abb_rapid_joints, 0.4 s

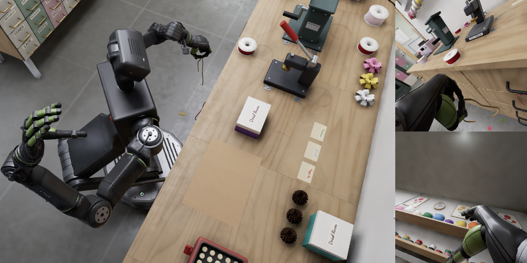R joints 84 139 34 89 118 -66 17, -138 -316 1427, 97 -16 19, -17 11 98, 96, tips 15 -12 123, 21 106 124, 4 106 125, -13 107 122, -28 104 102. L joints 53 38 -28 139 47 -115 56, 407 170 889, 13 -8 -99, -99 4 -13, 0, tips 18 -37 106, 20 -50 107, 7 -45 65, -10 -43 57, -22 -41 52. Torso joints 239. Camera -4 -720 2062, 19 40 -90, 93 -35 4
T_ROB_R: MoveAbsJ [84.4,139.4,34.2,88.5,117.6,-66.1,17.5], vmax, fine, tool0;
T_ROB_R: g_MoveTo 96.0;
T_ROB_R: Set_thumb [14.9,-12.0,123.1];
T_ROB_R: Set_index [21.1,105.7,124.2];
T_ROB_R: Set_middle [3.9,106.3,125.3];
T_ROB_R: Set_ring [-12.5,106.7,121.6];
T_ROB_R: Set_little [-28.1,104.4,102.2];
T_ROB_L: MoveAbsJ [52.8,38.2,-27.6,139.2,47.4,-115.1,56.2], vmax, fine, tool0;
T_ROB_L: g_MoveTo 0.0;
T_ROB_L: Set_thumb [17.9,-36.9,106.3];
T_ROB_L: Set_index [19.8,-50.2,107.3];
T_ROB_L: Set_middle [6.8,-44.5,64.7];
T_ROB_L: Set_ring [-10.0,-42.6,57.1];
T_ROB_L: Set_little [-21.8,-41.3,52.3];
Set_torso [238.9];

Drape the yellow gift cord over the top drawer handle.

T_ROB_R: MoveAbsJ [84.0,139.6,34.3,88.1,117.7,-66.0,17.3], vmax, fine, tool0;
T_ROB_L: MoveAbsJ [79.8,41.1,-45.5,136.9,62.7,-115.1,79.5], vmax, fine, tool0;
T_ROB_L: Set_thumb [17.7,-41.1,104.1];
T_ROB_L: Set_index [20.3,-46.5,105.2];
T_ROB_L: Set_middle [6.8,-44.1,64.7];
T_ROB_L: Set_ring [-9.9,-42.1,57.2];
T_ROB_L: Set_little [-21.2,-40.6,52.5];
Set_torso [237.3];
